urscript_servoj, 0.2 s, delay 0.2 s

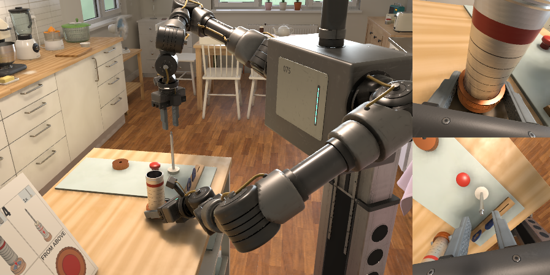R joints 130 61 -127 135 -76 12 47, 374 -387 194, 0 0 -100, -92 -39 0, 34. L joints 67 4 -121 92 17 -34 -103, 490 -176 17, 46 -78 -42, -86 -51 0, 65. Torso joints 784. Base. Camera 705 816 696, -33 -85 -41, -93 37 -2
servoj([2.2632, 1.0580, -2.2196, 2.3601, -1.3258, 0.2028, 0.8225]) # right
rq_move(176) # right
servoj([1.1700, 0.0713, -2.1070, 1.6130, 0.2943, -0.6005, -1.8039]) # left
rq_move(104) # left
set_torso([0.784])
set_base([0.000, 0.000, 0.0000])

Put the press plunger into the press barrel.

servoj([2.1603, 1.0638, -2.2366, 2.3471, -1.2828, 0.0966, 0.8072]) # right
servoj([1.1701, 0.0721, -2.1074, 1.6151, 0.2970, -0.6014, -1.8060]) # left
rq_move(127) # left
